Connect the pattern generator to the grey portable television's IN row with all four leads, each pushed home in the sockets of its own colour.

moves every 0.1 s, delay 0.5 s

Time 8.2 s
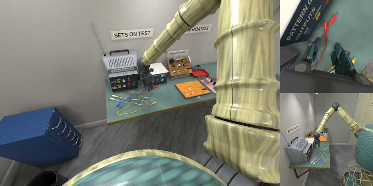C545 R516642406520597513555500416038e562494347

R500505500
R500505500
R500506500e499504504
R500506499e499504504
R500506500e498504503
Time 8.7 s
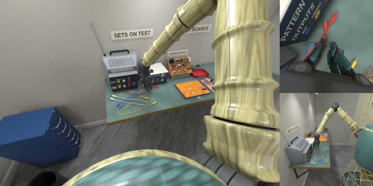C545 R516645406520597513555500416018e561495349

R500505500e497503502
R500504500500500499500e497503502
R500504499
R500505500
R500505500
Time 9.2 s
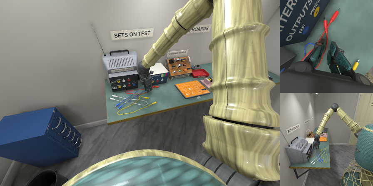C545 R516648406520597513555500416018e560497350

R500505500
R500500500
hold
hold
hold
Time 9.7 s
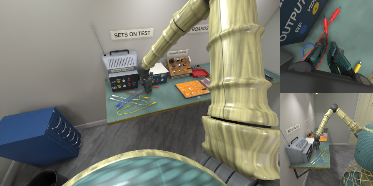C545 R516651406521597513555500416018e558498352

hold
hold
R499500499500500500482
hold
hold
